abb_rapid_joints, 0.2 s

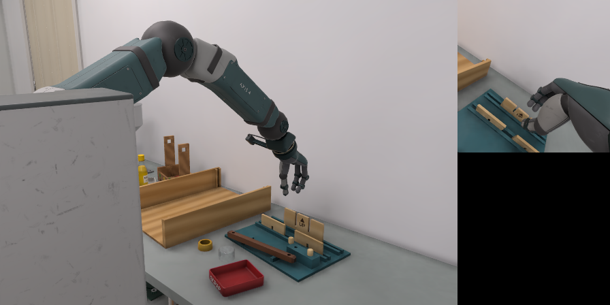R joints 83 55 72 16 8, 165 -715 166, 9 0 -100, 0 -100 0, 26, tips 15 27 125, 24 67 125, 7 67 125. Torso joints 685. Base. Camera -539 64 555, 76 -60 -26, -62 -78 0
MoveAbsJ [83.2,54.8,71.8,16.1,8.2], vmax, fine, tool0;
g_MoveTo 25.5;
Set_thumb [15.0,26.6,124.7];
Set_index [23.6,67.0,125.1];
Set_middle [6.5,67.2,125.5];
Set_torso [684.7];
Set_base [0.0,0.0,0.0];

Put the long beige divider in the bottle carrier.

MoveAbsJ [83.2,54.4,71.8,16.6,8.2], vmax, fine, tool0;
Set_thumb [15.2,26.7,125.2];
Set_index [23.6,67.2,125.1];
Set_middle [6.5,67.5,124.8];
Set_torso [660.8];
Set_base [-0.2,0.0,0.0];
